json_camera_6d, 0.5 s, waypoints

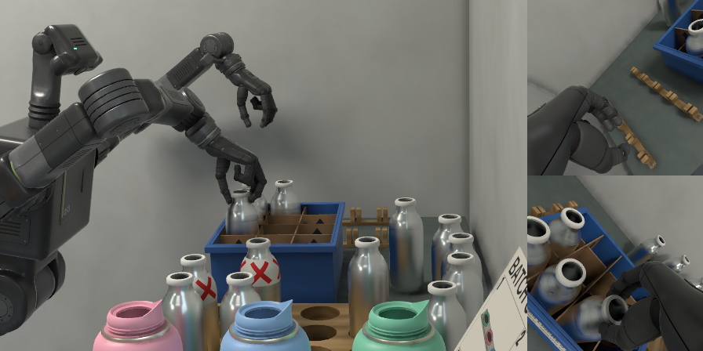R -47 44 1824, 8 98 17, 99 -10 11, 29, tips 16 22 125, 24 67 125, 6 67 125, -10 43 56, -22 42 51. L -20 -137 2234, 5 98 20, -92 -3 39, 26, tips 15 -27 124, 21 -68 126, 4 -67 125, -9 -33 67, -20 -33 62. Base. Camera 1384, -5 -98 -21
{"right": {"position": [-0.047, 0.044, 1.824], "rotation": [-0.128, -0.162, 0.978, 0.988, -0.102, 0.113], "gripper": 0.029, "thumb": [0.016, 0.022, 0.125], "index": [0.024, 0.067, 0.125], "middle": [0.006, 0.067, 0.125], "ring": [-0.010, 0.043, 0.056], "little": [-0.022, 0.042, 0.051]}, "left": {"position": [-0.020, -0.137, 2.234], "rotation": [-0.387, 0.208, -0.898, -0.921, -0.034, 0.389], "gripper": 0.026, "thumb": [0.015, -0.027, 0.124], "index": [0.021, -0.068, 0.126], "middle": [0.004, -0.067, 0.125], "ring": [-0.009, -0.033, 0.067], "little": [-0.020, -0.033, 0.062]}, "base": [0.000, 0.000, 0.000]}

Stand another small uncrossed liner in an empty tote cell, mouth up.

{"right": {"position": [-0.047, 0.057, 1.827], "rotation": [-0.128, -0.161, 0.979, 0.988, -0.103, 0.113], "gripper": 0.015, "thumb": [0.016, 0.038, 0.121], "index": [0.023, 0.059, 0.124], "middle": [0.006, 0.059, 0.122], "ring": [-0.010, 0.043, 0.056], "little": [-0.022, 0.042, 0.051]}, "left": {"position": [-0.021, -0.137, 2.234], "rotation": [-0.389, 0.210, -0.897, -0.920, -0.038, 0.390], "gripper": 0.025, "thumb": [0.016, -0.028, 0.124], "index": [0.021, -0.068, 0.126], "middle": [0.004, -0.066, 0.124], "ring": [-0.010, -0.033, 0.068], "little": [-0.020, -0.034, 0.063]}, "base": [0.000, 0.000, 0.000]}
